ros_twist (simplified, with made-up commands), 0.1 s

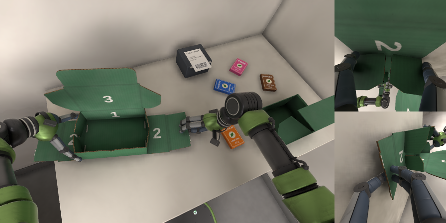R 461 -85 28, 25 76 -60, 18 57 80, 0, tips 0 -8 145, 12 7 146, -12 8 147. L 529 275 22, -16 -65 -74, 97 -23 -1, 126, tips 0 80 143, 12 -73 147, -12 -84 141. Base. Camera 245 84 636, 44 -19 -88, -28 -96 6

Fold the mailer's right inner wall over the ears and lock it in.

right_twist: {linear: {x: 0.007, y: 0.046, z: 0.078}, angular: {x: -0.07, y: -0.04, z: 0.00}}
right_gripper: {position: 0.000}
right_thumb: {thumb_x: 0.000, thumb_y: 0.000, thumb_z: 0.000}
right_index: {index_x: 0.000, index_y: 0.000, index_z: 0.000}
right_middle: {middle_x: 0.000, middle_y: 0.000, middle_z: 0.000}
left_twist: {linear: {x: 0.000, y: 0.000, z: 0.000}, angular: {x: 0.00, y: 0.00, z: 0.00}}
left_gripper: {position: 0.126}
left_thumb: {thumb_x: 0.000, thumb_y: 0.000, thumb_z: 0.000}
left_index: {index_x: 0.000, index_y: 0.000, index_z: 0.000}
left_middle: {middle_x: 0.000, middle_y: 0.000, middle_z: 0.000}
cmd_vel: {linear: {x: 0.000, y: 0.000}, angular: {z: 0.00}}
